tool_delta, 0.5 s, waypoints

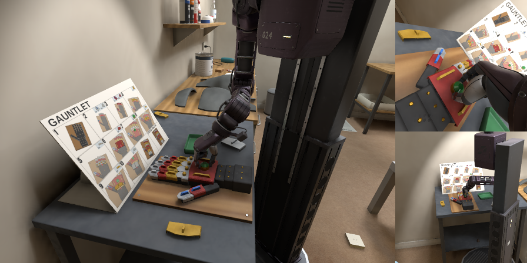R 29 413 552, 1 100 -1, -98 1 -18, 13, tips 12 21 104, 13 57 105, 6 38 53, -9 36 47, -19 35 42. Base. Camera 478, 1 47 88, 100 -2 0

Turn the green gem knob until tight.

R499498500499498527487t504513497i501489497m500500500r500500500l500500500 B500500500
